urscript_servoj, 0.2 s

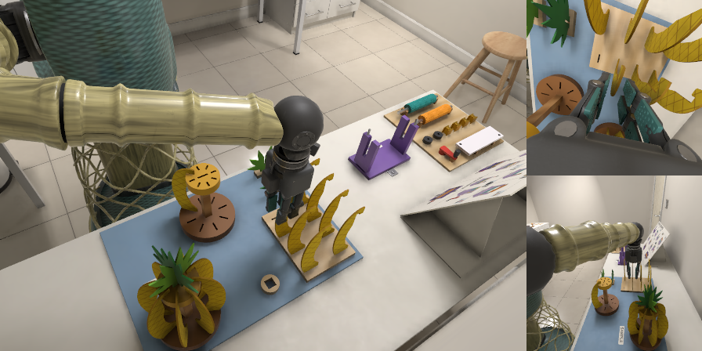R joints 111 0 76 86 112 79 -19, 665 277 141, 0 -1 -100, 98 18 0, 25. Torso joints 532. Camera 1047 52 760, -59 27 -76, 36 93 5
servoj([1.9305, -0.0036, 1.3299, 1.5007, 1.9498, 1.3755, -0.3260])
rq_move(198)
set_torso([0.532])

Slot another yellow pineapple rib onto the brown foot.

servoj([1.9218, -0.0044, 1.3223, 1.5043, 1.9405, 1.3640, -0.3219])
